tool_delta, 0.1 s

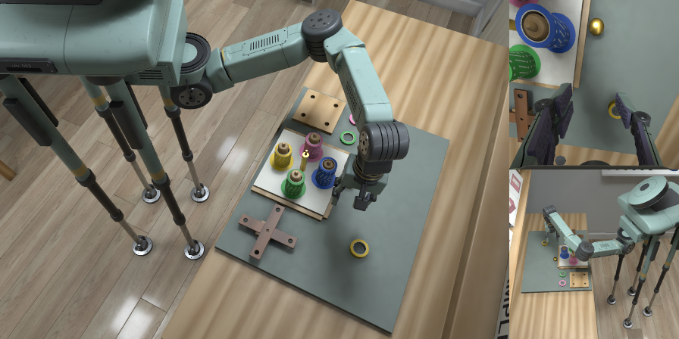R 225 825 374, -1 100 0, 96 1 -28, 58. Base. Camera 1819, 0 88 48, 100 0 0

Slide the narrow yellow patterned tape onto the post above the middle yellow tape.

R463529531499500500500 B500500500
